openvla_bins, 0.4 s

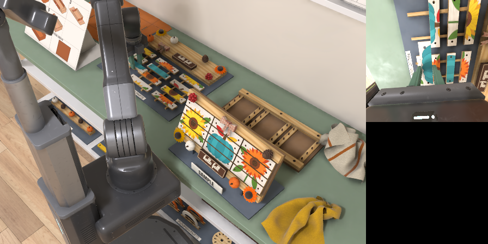R -195 -244 1794, 2 68 73, 72 -52 46, 27. Base. Camera 1229, -2 -68 -73

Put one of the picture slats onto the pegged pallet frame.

193 159 96 129 126 127 0 128 128 128
